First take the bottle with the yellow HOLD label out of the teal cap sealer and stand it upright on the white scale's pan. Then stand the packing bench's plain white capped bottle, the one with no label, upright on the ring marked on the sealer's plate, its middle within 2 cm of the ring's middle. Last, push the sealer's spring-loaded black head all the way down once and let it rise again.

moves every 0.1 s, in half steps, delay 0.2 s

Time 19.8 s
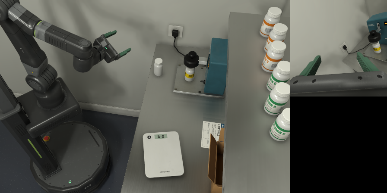C552 R468731507566522572560541432095e356667496

R585574504490510500495
R585574504486510497500
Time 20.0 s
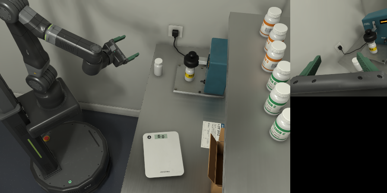C552 R475737508568523569558540429092e361667495

R585576504484510499497
R584576503483510497500
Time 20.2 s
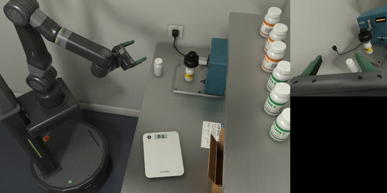C552 R484746508570526566556537426090e372668492

R584574503482510498497
R584574503481510496500
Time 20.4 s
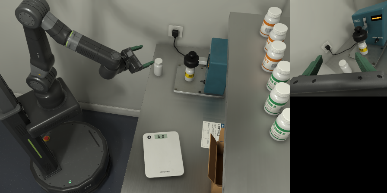C552 R496756509573530561553531421087e387672489

R584574503479510495497
R584574503478510496500
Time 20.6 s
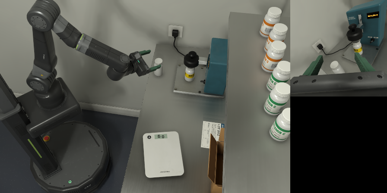C552 R505764509575533557551525418084e397675488

R584572503478510496500
R580568503478508496500
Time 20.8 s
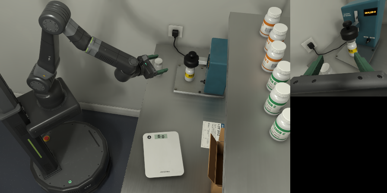C552 R514772509578537551548518414081e407680488

R572564502478508496497
R556550500483506497500
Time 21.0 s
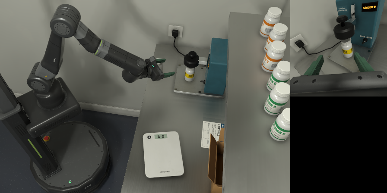C552 R523780510579540546546510412081e416685489

R540534499488504496500
R523516499492504498500
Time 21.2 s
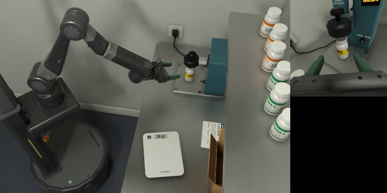C552 R530787510581542542544504410078e422689490

R507506500
R498498501
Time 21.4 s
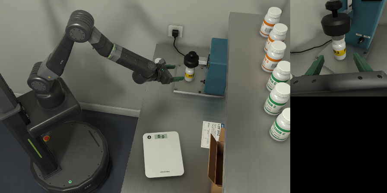C552 R533789510581542540543501410078e424690490

hold
hold
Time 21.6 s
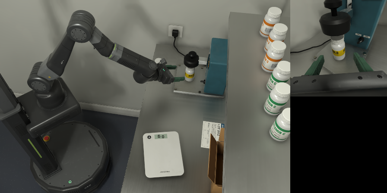C552 R533789510582543539543500410078e425691490

hold
hold
R496494501
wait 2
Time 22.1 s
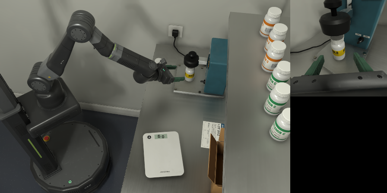C552 R533789510582543539543500410078e424691490

hold
R512506507
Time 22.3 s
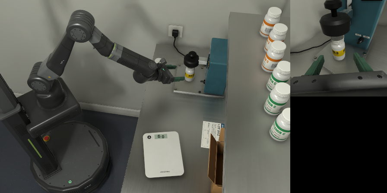C552 R533789510582543539543500410078e424691490

R530514516
R546524524
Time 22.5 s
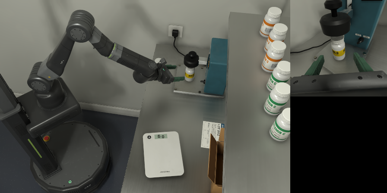C552 R533789510582543539543500410078e424691490

R552528530
R555530530
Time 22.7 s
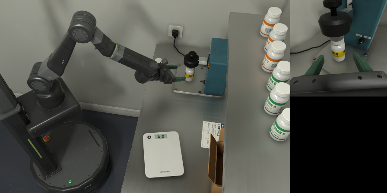C552 R537791512582543539543500410078e429695492

R554528529
R543520524
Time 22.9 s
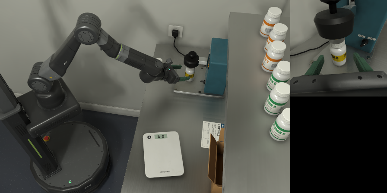C552 R544795515582543539543500410078e434699494

R530514516
R516506509
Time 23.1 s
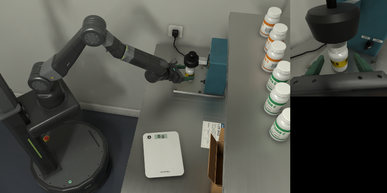C552 R550798518582543539543500410078e438703495

hold
hold
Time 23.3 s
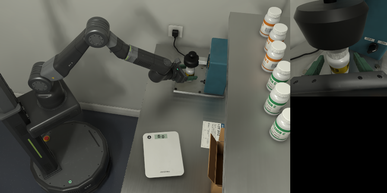C552 R552799519582543539543500410078e439704496

R496496501499500498468
hold
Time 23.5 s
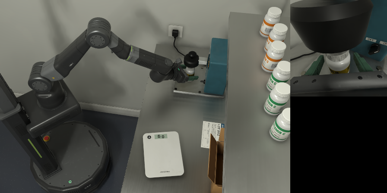C552 R553799520582543539543500410078e440705496

hold
R497498499
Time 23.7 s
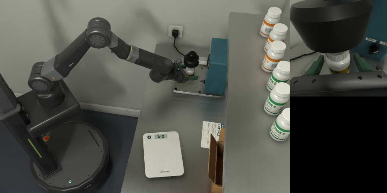C552 R553799520582543539543500410078e439705496

hold
hold
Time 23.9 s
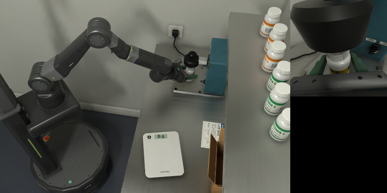C552 R553799520582543538543500410053e439705496

hold
R497498499500500500497
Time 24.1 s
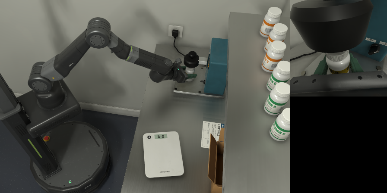C552 R553799520582543539543500410049e439705496

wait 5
R489488491
R477478477
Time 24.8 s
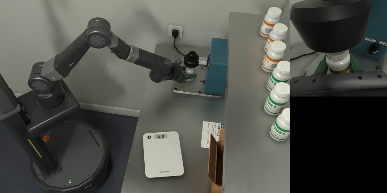C552 R553799520582543539543500410049e439705496

R459480455
R443490435
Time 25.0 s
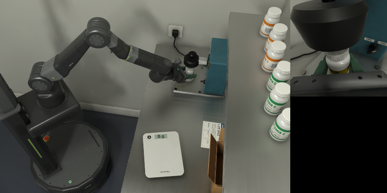C552 R552798518582543538543500410049e439705496

R436494418
R439490411500502500500
